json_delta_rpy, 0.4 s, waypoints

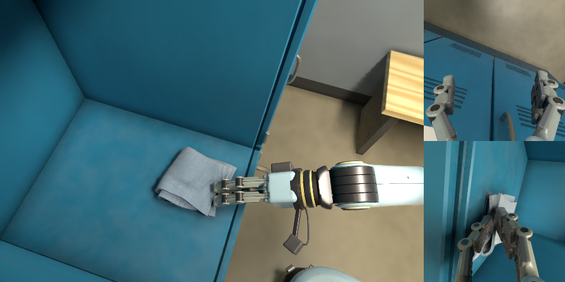R 498 -301 1038, 90 -9 -42, 43 8 90, 7. L 501 241 879, 0 0 -100, 0 100 0, 104. Camera 540 -108 1636, -5 -46 -89, -100 4 3

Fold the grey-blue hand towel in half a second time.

{"right": {"position": {"x": -8.1, "y": 2.3, "z": 7.7}, "rotation": {"roll": 1.2, "pitch": -0.1, "yaw": -0.5}, "grip": 0.21}, "left": {"position": {"x": 0.1, "y": 0.0, "z": 0.0}}}
